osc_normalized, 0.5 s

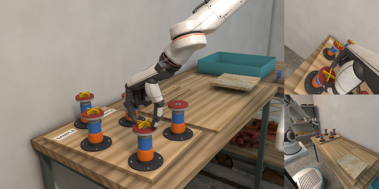R 546 359 984, 0 1 -100, 99 -11 0, 32, tips 21 30 176, 21 102 178, 9 64 89, -14 60 80, -31 59 72. Base. Camera 151 1050 1355, 47 -81 -34, -87 -49 -4

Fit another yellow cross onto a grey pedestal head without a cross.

[0.004, -0.001, 0.030, -0.002, 0.002, 0.004, 0.48, -0.002, -0.080, 0.011, -0.007, 0.091, 0.013, 0.000, 0.000, 0.000, 0.000, 0.000, 0.000, 0.000, 0.000, 0.000, 0.000, 0.000, 0.000]
